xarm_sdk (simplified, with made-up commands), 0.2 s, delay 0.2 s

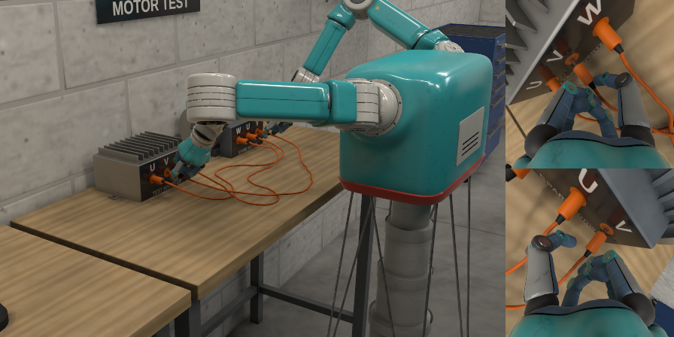R 532 -141 51, 54 4 -84, 7 -100 0, 43, tips 0 -33 119, -12 0 96, 0 23 123, 17 0 76. L 502 322 51, 54 2 -84, 6 -100 1, 20, tips 0 16 120, -12 0 96, 0 -17 123, 17 0 76. Base. Camera -494 1421 600, 54 -77 -34, -82 -58 1
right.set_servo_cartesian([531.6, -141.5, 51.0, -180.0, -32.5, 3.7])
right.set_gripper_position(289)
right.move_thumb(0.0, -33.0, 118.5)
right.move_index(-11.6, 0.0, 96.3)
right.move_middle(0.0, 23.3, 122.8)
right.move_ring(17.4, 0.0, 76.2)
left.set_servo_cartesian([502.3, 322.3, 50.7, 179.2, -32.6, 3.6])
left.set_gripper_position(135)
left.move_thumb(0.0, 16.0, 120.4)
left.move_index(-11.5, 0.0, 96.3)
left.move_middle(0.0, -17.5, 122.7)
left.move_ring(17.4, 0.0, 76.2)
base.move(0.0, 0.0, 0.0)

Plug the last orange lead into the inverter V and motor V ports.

right.set_servo_cartesian([531.6, -141.4, 51.0, -180.0, -32.5, 3.8])
right.set_gripper_position(291)
right.move_thumb(0.0, -33.1, 118.5)
right.move_index(-18.6, 0.0, 83.6)
right.move_middle(0.0, 23.1, 122.9)
right.move_ring(17.3, 0.0, 78.9)
left.set_servo_cartesian([501.7, 321.7, 50.9, 179.2, -32.6, 3.6])
left.set_gripper_position(0)
left.move_thumb(0.0, -3.2, 114.7)
left.move_index(-17.9, 0.0, 84.2)
left.move_middle(0.0, 4.3, 112.9)
left.move_ring(17.5, 0.0, 79.9)
base.move(0.1, 0.0, 0.0)
